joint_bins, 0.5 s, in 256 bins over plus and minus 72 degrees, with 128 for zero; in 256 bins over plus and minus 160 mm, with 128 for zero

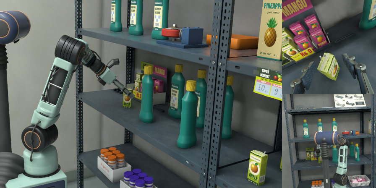R joints 49 20 100 114 -74 58 94, 535 195 81, 75 -7 -65, -16 -98 -8, 76. Torso joints 43. Base. Camera -339 -1315 532, 52 82 -25, 85 -53 3

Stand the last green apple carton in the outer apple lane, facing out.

156 154 152 144 107 109 105 141 128 128 128 128
